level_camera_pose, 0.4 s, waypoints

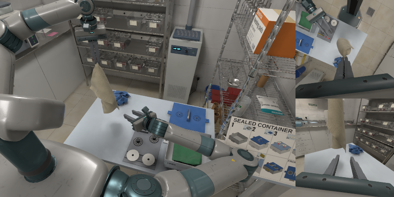R -89 705 635, -59 42 69, 77 6 63, 45. L -250 435 753, 0 100 1, -95 0 -31, 2. Base. Camera 912, 1 68 74, 100 -2 0
R478676409441542569577506563045 L438609438500600501405500469002 B500500500

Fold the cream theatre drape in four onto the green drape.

R469679406425518563564501576045 L421608430500600500406500466003
